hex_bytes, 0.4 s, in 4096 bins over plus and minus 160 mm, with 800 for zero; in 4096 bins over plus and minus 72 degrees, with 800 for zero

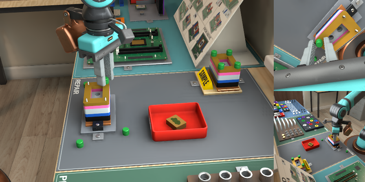R -89 423 713, 0 100 0, -53 0 -85, 22. Camera 506, -2 55 84, 100 3 0

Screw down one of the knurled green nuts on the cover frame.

7FB8017FE801800732CD3
